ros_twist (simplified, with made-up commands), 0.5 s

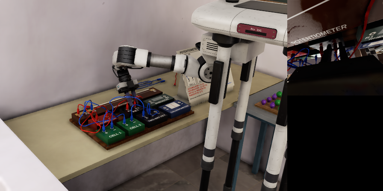R 636 32 864, -61 21 -76, -31 -95 -1, 23. Base. Camera -393 1315 1676, 54 -72 -42, -79 -61 3

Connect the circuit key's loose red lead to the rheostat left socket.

twist: {linear: {x: 0.049, y: -0.015, z: 0.066}, angular: {x: 0.00, y: 0.00, z: 0.00}}
gripper: {position: 0.023}
cmd_vel: {linear: {x: 0.000, y: 0.000}, angular: {z: 0.000}}
